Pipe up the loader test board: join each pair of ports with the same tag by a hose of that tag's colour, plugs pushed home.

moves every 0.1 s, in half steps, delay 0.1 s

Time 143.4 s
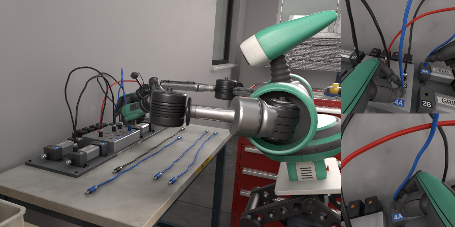C513 R440581594447576462441499580000t515539625i517554626m507546562r490543556l478542551e565550601 L461584564490577563599504511000t516460625i516443627m506457570r490459562l479460556e498545451

R498560501t503530486i506468484
R498556501t502525490i504473488m500499501 Lt500490496i502513496
R498556501t501520493i503479492m500499502r500500501l501500501 Lt501489496i502514495m500500499
R498556501t501514496i502485495m500499503r500499502l501499502 Lt502488496i503516495
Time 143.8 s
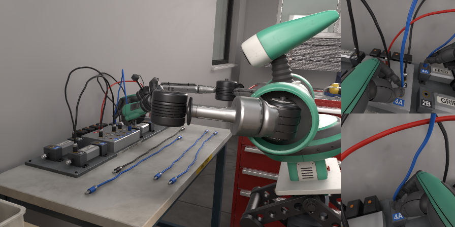C513 R440583594446575462441498581000t516539625i518554626m507545563r490543556l478542551e565552601 L462584564490577563599504511000t514458624i516443627m506457570r490459562l479460556e498545451

R498546501t500511497i501488496m500499504r500499504l501499503 Lt502488496i503517494m500500498r500500499l500500499
R498530501m500499504r500499504l500499503 Lt502487495i503518493
R497516499m500500504r500499503l500499503 Lt502485494i503519493
R497502499r500499502e496488495 Lt503484494i504520492r500500499l500499499
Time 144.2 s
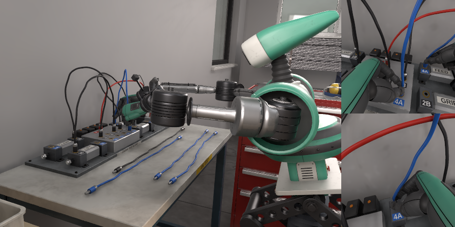C513 R440583594447576462441499581000t516538626i518554626m507544568r490541561l478540555e565552601 L461584564490577563599504510000t514458624i516443627m506457569r490459561l479460555e498545451

R499496498t500512496i500488496 Lt503483494i504521492m500500499
R499492498t500513496i500487496 Lt502482493i503522491r500499499
R499492498t501515495i502486495 Lt500480492i499523490m500499498r500499499l500500499
Rt502516495i503484495 Lt498479491i496523490
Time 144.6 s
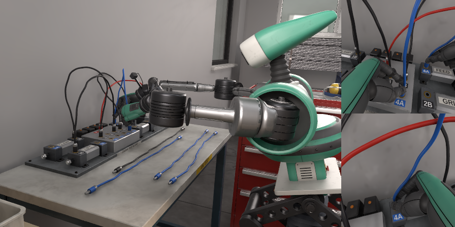C513 R440581594449577462441500581000t514538625i516554626m507544569r490541562l478540556e565550600 L461584563490577563599504511000t519459625i524444627m506457568r490459560l479459555e498545450

R502494499i503483494m500500499r500500499l501500499 Lt499478491i498525489r499500499
Rt501518494i502481493m500500498r500501498 Lt502477490i503526488m500500499r499500499l500500499
Rt501519493i502481493 Lt503476489i504527487r500500498
Rt501521492i502480492l500501499 Lt504475489i505528487m500500499
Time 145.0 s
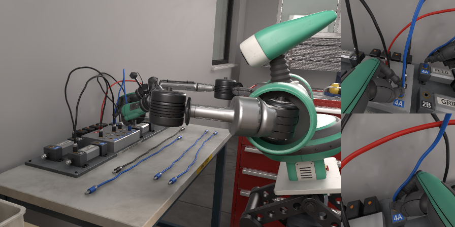C513 R440581594449577462441500581000t515538626i517554626m507544568r490542560l479540555e565550600 L461584564490577563599504510000t514458624i516444627m506456566r490458558l478460553e498545451

Rt501522492i502479491 Lt504474488i506529486m500500499l501499499
Rt502518493i503482493 Lt504477490i505526488
Rt501506497i501494497m500499503r500500502l500500502 Lt502492496i502512495m500501503r500500502l500500502
Rt499492499i497508499m499500505r500499505l501498503 Lt501510499i500495498m500502505r500501507l500501504
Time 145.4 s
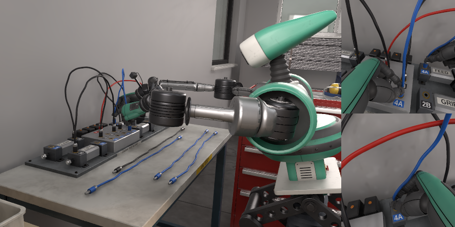C513 R440582594449577462441500581000t517539625i525552626m507544568r490542560l478541555e565550600 L461584564490577563599504510000t514458624i516443627m506456566r490458558l479459553e498545451

Rt498487499i491515499m499500506r500500504l500499503 Lt501516500i499489499m500501508l500501503
Rt501485500i494515499r500500502 Lt502517500i499487499m500500506l501502504
Rt500491500i496511499m500500502r500500502l500500502 Lt501511500r500500502
Rt500497500i498504500 Lt500503500i500497500r500500502l500501503
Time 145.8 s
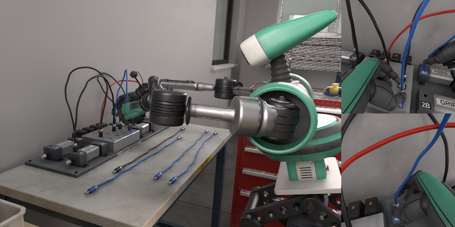C513 R440580594448577462441500581017t515525624i514569625m506544574r490541565l478539558e565549600 L461583564490577563599504510016t515475624i515432625m506457574r490459565l479461558e498545451

Ri500499500
R503498503r500499501l501500501 L500498496
R509492507 L502492490
R522486506 L507486482498500501500
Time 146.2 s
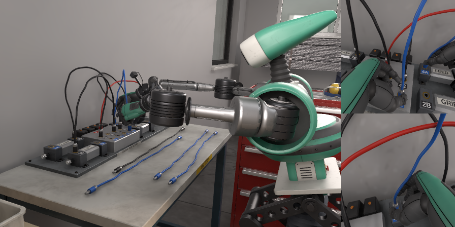C513 R441580595448577462441500581016t515525624i515568625m506544574r490540566l479539559e566549601 L461583563490577563599504511015t515474624i515432625m506457574r490459566l478461559e498544450

R538480503504500498500 L511480476496500500500
R558476497507498495500 L516476471494502501500
R575474487508496492500e553478542 L523474473489504500500e504474479
R588474477509496492500e560476542 L526476475486504502500
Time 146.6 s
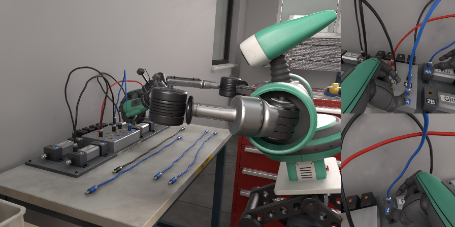C513 R452576594451580465440498580016t515525624i515568625m506544574r490540566l479539560e575546608 L464579557491580559599505509015t515474624i515432625m506457574r490459566l478461559e499541445

R599476468512496488500e562478537 L531476480484504503500
R602480464514494487500e559482531 L529478481481504502500
R598478464516494487500e554480524 L528480479481504502500
R588488473517494484500e542482517 L524486474478504501500
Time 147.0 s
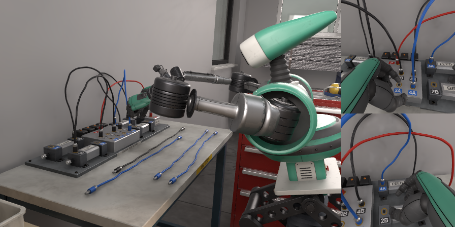C513 R476571586460588474437494577016t515525624i515568625m506544574r490540566l479539560e587542615 L471574552491588547600508505015t515474624i515432625m506457574r490459566l478461559e499536444

R575490487519492483500e533484512 L513488470475506502500
R560498502522490480500e522482506 L506496465471508504500
R545504518525490476500e512484502 L499502457467508504500
R535506526527490477500 L493502453465508504500
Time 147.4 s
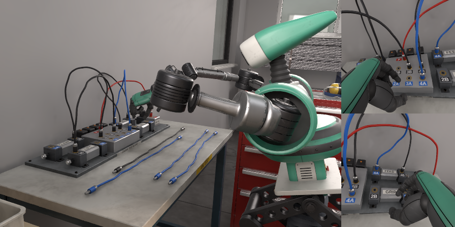C513 R488571587472595485432492573016t515525624i515568625m506544574r490540566l479539560e593538617 L472573544490595530599511498015t515474624i515432625m506457574r490459566l478461559e501531442

R531510530529490477500 L492506451465508504500
R528510534529490477500 L491508449464508503500
R528510534529490477500 L491506449462508503500
R529510531529490477500 L491508449463508505500
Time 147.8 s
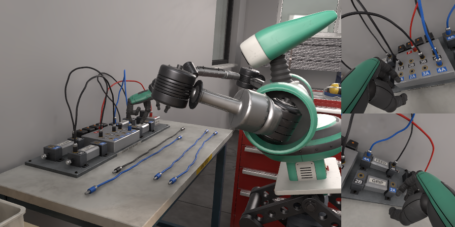C513 R496574596492599507424489564016t515525624i515568625m506544574r490540566l479539560e594537617 L469575531487599501598513487015t515474624i515432625m506457574r490459566l478461559e501528440

R529510531529490477500 L491508449463508505500
R529512531529492477500 L491508449465508504500e504484494
R529514531530492478500 L492510451465508504500e507484495
R529516531530490478500 L492514451463508505500e505490496
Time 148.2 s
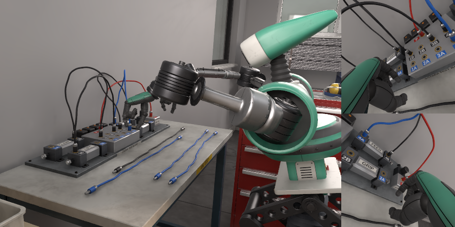C513 R503576603508595529418489557016t515525624i515568625m506544574r490540566l479539560e595535617 L467577519482595475597512478015t515474624i515432625m506457574r490459566l478461559e503525439

R531524532529490477500e505502502 L493522449462508503500e503498497
R530528533529490477500e507500501 L493528449462508503500e504498494
R531526532528490479500e510498502 L493526449465508504500
R537536530527490477500 L497536447465508504500
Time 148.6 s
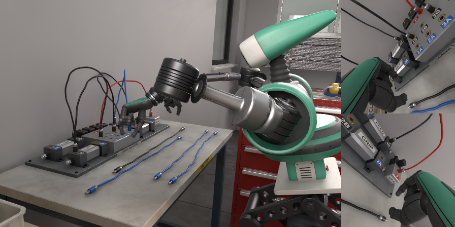C513 R509582611519586547413492549016t515525624i515568625m506544574r490540566l479539560e596536617 L465582508478586454595508470015t515474624i515432625m506457574r490459566l478461559e503525438

R533536531529490477500 L495536448465508504500
R528540529528492479500 L495540452465508504500
R524544525525492483500 L493544459468508503500
R517544519520492485500 L494544470475506502500
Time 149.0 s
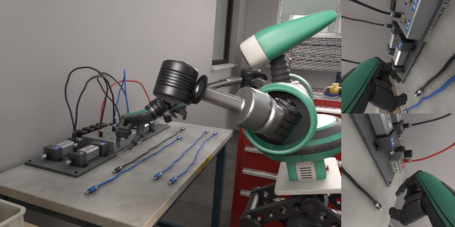C513 R516590617528571565410497543016t515525624i515568625m506544574r490540566l479539560e597538618 L463591497472571436593503463015t515474624i515432625m506457574r490459566l478461559e502527437

R510542513514494487500 L496542480479504502500e495510518
R503536507509498492500e485506496 L496536491486504502500e494506520
R500528504507500495500e485502496 L497528497
R498514501 L498516501498500501500
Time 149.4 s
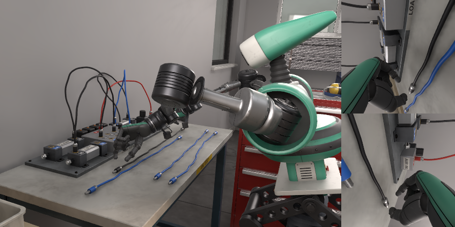C513 R517598620531563571408500540016t515525624i515568625m506544574r490540566l479539560e594540617 L462599494469563429592500460015t515474624i515432625m506457574r490459566l478461559e501529441

hold
hold
R502500499
hold
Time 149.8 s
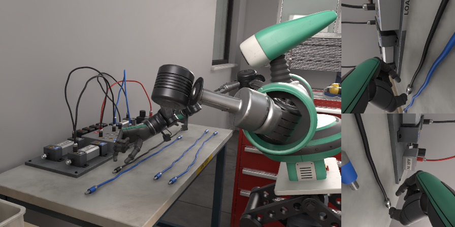C513 R517598620531563571408500540016t515525624i515568625m506544574r490540566l479539560e594541617 L462599494469563429592500460015t515474624i515432625m506457574r490459566l478461559e501530441

R500506500t500505500i500496500 L499506498t500495500i500504500
R500516500 L497516499500502500500
R500524500i500496500 L498524501500504500500t500495500i500504500
R500528500t500504500i500495500 L498528501t500496500i500504500
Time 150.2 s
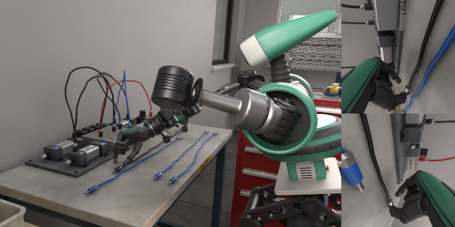C513 R517601620531563571409500540010t515530624i515565625m506544574r490540566l479539560e593542617 L462602494468563429591500459009t515470624i516435625m506457574r490459566l478461559e501531442

R500522500t500504500 L500522500t500497500i500504500
R501514497t500504500i500495500 L502516499t500497500i500504500
R501510497t500504500i500495500 L502508499t500496500i500505500
Rt501504500i501494500 L502506499
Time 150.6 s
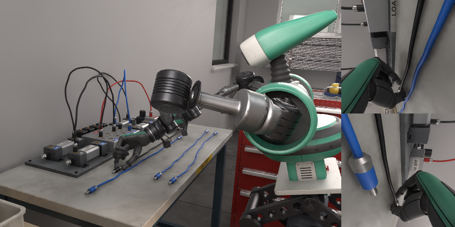C513 R517604620531563572409499540004t515534624i515562626m506544574r490540566l479539560e592543617 L462605494468563429591500459004t515466624i515438626m506457574r490459566l478461559e500533442

Rt500504500i501493499 Lt500496500i501507500
Rt500504500i501491499 L501508497t500496500i501508499
Rt500505500i501491499 Lt500496500i501509499
Ri501490499 Lt500496500i501510498
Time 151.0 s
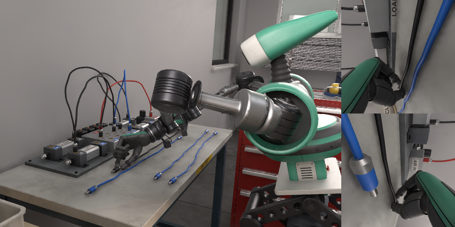C513 R517604620531563572409499540000t515539624i515559627m506544574r490540566l479539560e592543617 L462605494467563429591501459000t515462624i515439627m506457574r490459566l478461559e500533443

R503508501t500505500i502489498 L501504497t500496500
R503500501498500501500t500506500i502488497 L501498497502498499500t501494498i502514496r500500499
R502488499496502506500t500507499 L501486497507498501500t501492497i503515496m500500498r500500498l500499499
R502472499495504513500t501508497i502487496 L501470497513496505500r500500497l501499498
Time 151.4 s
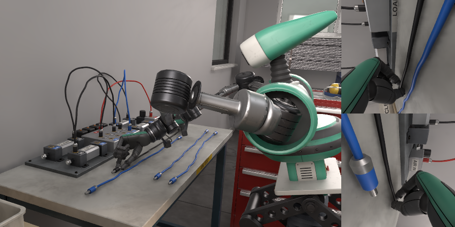C513 R517603620529565570409496541000t515541626i516557627m506544574r490540566l479539560e593543617 L462604494467565431591503459000t516462625i516444627m506457573r490459565l478461559e500533441

R502458499495506519500t502519492i504475491m500500497r500500497l500500498e522486506 L499456498518494512500m500500497e508478479
R504452498494508527500t502520491i505474490e524484505 L500450496523492514500r500500498l500500498
R501450497494510531500t501517493i503479492m500500497r500500497l501500497 L499448498527490517500m500500497r500500498
R501452497493510534500m500500497r500500497l501501497 L498450496529488518500l500500498
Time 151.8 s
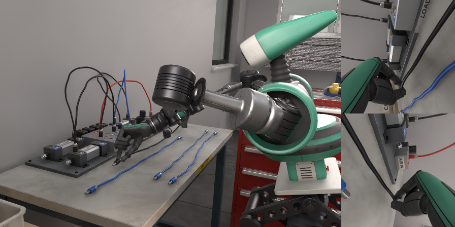C513 R517593619519573566414480547000t520540625i523554627m506544571r490540563l479539557e599541619 L462593494464573442592520468000t516463625i517445627m506457570r490459562l478460556e502529435

R499454498493510534500m500500497r500500497 L497452497529488518500r499500498
R501458497493512534500t495517494i492482493m500500497r500500497l500500498 L497454497529488518500i501511496
R499460498491514534500i491484494m500500497r500500497l500500498 L497456499529488518500e507494482
R496464500490514533500m500500497l500500498 L496462500529486516500e506492484
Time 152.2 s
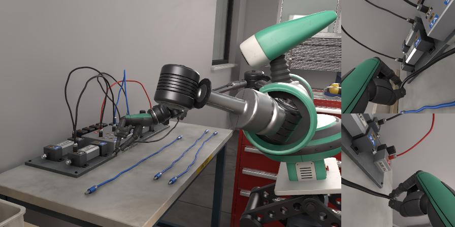C513 R516585618507579561425464555000t520539625i526553626m506544567r490540560l479540554e604541620 L461585494459579455591536481000t516462625i517444627m506457569r490459561l479460555e504528429

R491468500492514532500i494483493m500500497r500501497l500501498 L492468501529484516500
R487474501491516530500m500500497l500501498 L487472501531484515500
R485474500489518531500 L486474502530484513500
R487474499489518531500i497482493m500501498r500501499l500501499 L488476503528482514500
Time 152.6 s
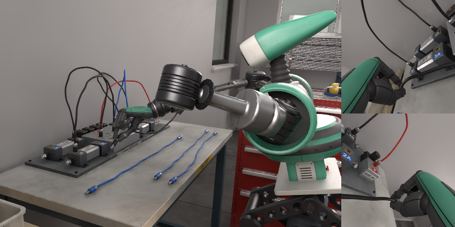C513 R513578618492584554445451567000t517539625i522553626m506544564r490541557l479541552e604541620 L458578495455584469587549504000t516462625i516444627m506457569r490459561l479460555e504528427

R487476499489518531500l500501499e490494498 L489474505530482513500
R485476500487516530500r499501499 L487476506531482511500
R482478499483516527500r499501499 L485478506531484506500
R479482496480516524500 L484482509529484503500
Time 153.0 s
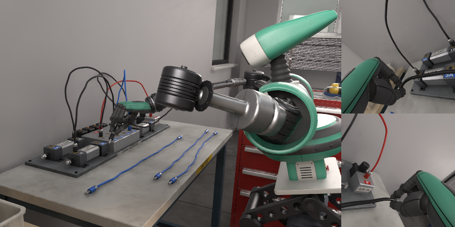C513 R509574618481586548462449577000t518539625i523553626m506545563r490542556l478542551e601540619 L455573497452586481582551524000t516462625i516444627m506457569r490459561l479460555e504529427

R474482496476516521500r500501499 L481482512532484497500
R472482495476516519500 L480484513533484495500e499498503
R470484491473514518500 L480484515533486495500e499502503
R471486489472510516500 L485484520533486495500e497504508
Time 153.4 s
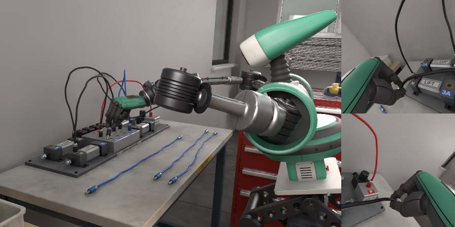C513 R503571616473590534479460589000t518539625i523553626m506545563r490543556l478542551e596540618 L451570500456590497580540545000t516462625i516444627m506457569r490459561l479460555e503530428

R470486480472504516500 L486488528530486494500
R468488472472496512500 L489490540525488493500
R464492463474488509500t498520493i496481492 L493496549524490494500m500500499
R460494454475480507500t498518494i496482493e489494496 L497498558522492495500
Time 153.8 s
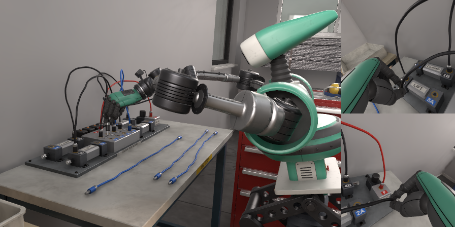C513 R495568610464592515481477595000t518539625i523553627m506545563r490543556l478542551e593540617 L449568509461591512577525559000t516462625i516444627m506457569r490459561l479460555e502531434

R461496449474474505500t499521492i497479491 L497498563522492495500
R462494447474474505500t500523490i499475488 L497498564522492495500m500500501
R461494445475474507500t501526489i501472487 L500500565519494494500r500500501l500500501e495502554
R459496446474472505500t502524490i503473488r500501500 L500500565519494494500e498500551
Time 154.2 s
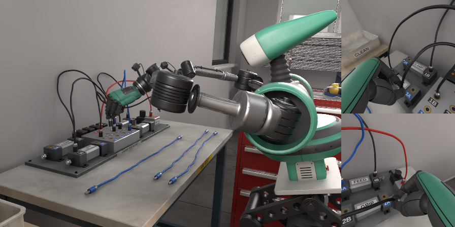C513 R485567596460590486461496592000t514541625i517555627m506545563r490543556l478542551e591540616 L449568526465590525573510567000t516462625i516444627m506457569r490459561l478460556e500532445

R458498448476474504500t503525489i504471487 L497500563520494496500m500500501e498506551
R459498450477476508500t504528487i506468485 L494502561521494498500e499510548
R458502457481478511500t504526488i506470486 L492504558520494502500e501508543
R457508466486482513500t504528487i506469485 L488510553519496509500
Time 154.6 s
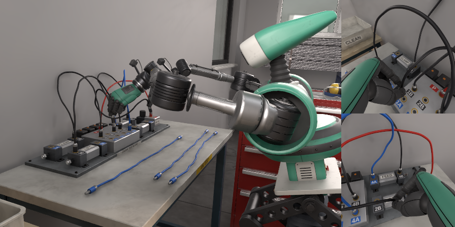C513 R476567586459585467446507584000t514541625i516554626m506545563r490543556l478542551e587543615 L448569538465587535570500571000t516462625i516444627m506457570r490459562l478460556e500534455

R456516480493488514500t505531485i507466483 L480518546520498515500
R456522489498494516500t505532484i507465481 L475526537518498521500l501500500
R463526496502498514500 L477530527514500522500
R473526499504500514500 L483526521511500519500
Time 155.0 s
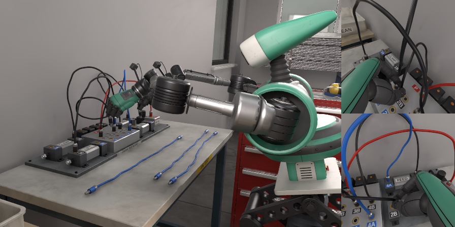C513 R466572583452580463441502580000t514541624i516555626m506545563r490543556l478542551e583547613 L442575547452575546569500572000t516462625i516444627m506457570r490459562l479460556e500539460

R483522501502502510500t504529487i506468484 L488522512507500512500
R492516501t503521492i504475490r500500499 L493514505
R496510502t502515494i503480492e500498500 L498510501m500500499r500500499
Ll500500499
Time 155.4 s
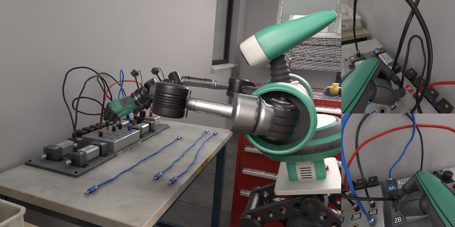C513 R464576583450578464441500581000t515541625i518554626m506545563r490543556l478542551e582549613 L441578549450572547569501572000t516462625i516444627m506457570r490459562l479460556e500541461

Lr500499499
hold
Rt500518494
Ri498482493
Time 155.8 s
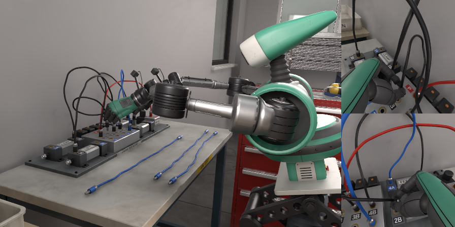C513 R464575583450578464441500581000t517539625i521553626m506545563r490543555l478542551e582548613 L441578549450572547569501572000t516462625i516444627m506457569r490459561l478460555e500541461

hold
R500496500
hold
hold
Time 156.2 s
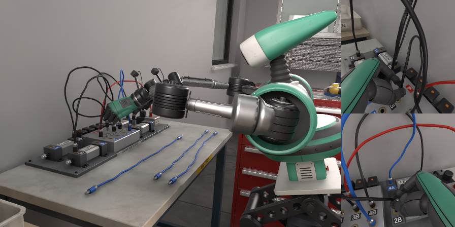C513 R464575583450578464441500581000t518540625i523553627m506545563r490543555l478542551e582548613 L441578549450572547569501572000t516462625i516444627m506457569r490459561l478460555e500541461

hold
hold
hold
hold
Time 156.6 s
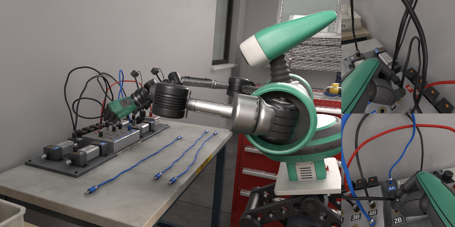C513 R464575583450578464441500581000t518540625i523553627m506545563r490543555l478542551e582548613 L441578549450572547569501572000t516462625i516444627m506457569r490459561l478460555e500541461

hold
hold
hold
hold
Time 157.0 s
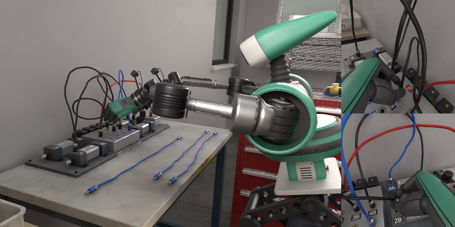C513 R464575583450578464441500581000t518540625i523553627m506545563r490543555l478542551e582548613 L441578549450572547569501572000t516462625i516444627m506457569r490459561l478460555e500541461

hold
hold
hold
hold
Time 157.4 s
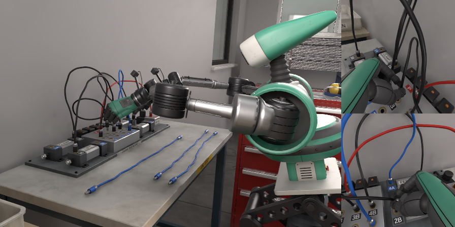C513 R464575583450578464441500581000t518540625i523553627m506545563r490543555l478542551e582548613 L441578549450572547569501572000t516462625i516444627m506457569r490459561l478460555e500541461

hold
hold
hold
hold
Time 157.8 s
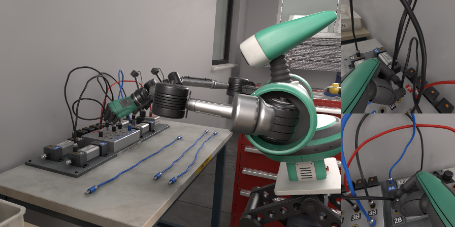C513 R464575583450578464441500581000t518540625i523553627m506545563r490543555l478542551e582548613 L441578549450572547569501572000t516462625i516444627m506457569r490459561l478460555e500541461

R502502499493500499500 L500500500498500501500
R502504499485500496500 L501502502496500502500
R501506502479500492500 L503504501494500502500
R501506502474500491500 L503504501494500502500
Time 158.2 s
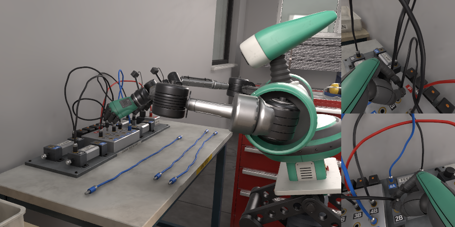C513 R464576583453575455441512580000t518540625i523553627m506545563r490543555l478542551e582549613 L441579549449573545569504572000t516462625i516444627m506457569r490459561l478460555e500541462

R501508502473500492500 L503506501494500502500
R501508502473500492500 L503506501493500503500
R503508501477500492500 L503506501494500502500
R502506499482500495500 L503504501496500502500
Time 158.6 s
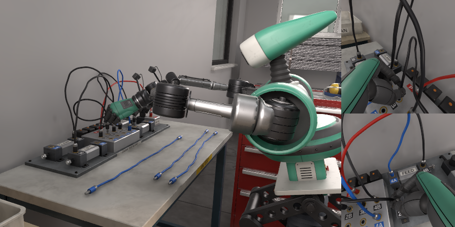C513 R464578583457568441443529576000t518540625i523553627m506545563r490543555l478542551e582551613 L441580549448574542569508572000t516462625i516444627m506457569r490459561l478460555e500542463

R500504500
R500502500497500499500 L500500500
hold
R502498499
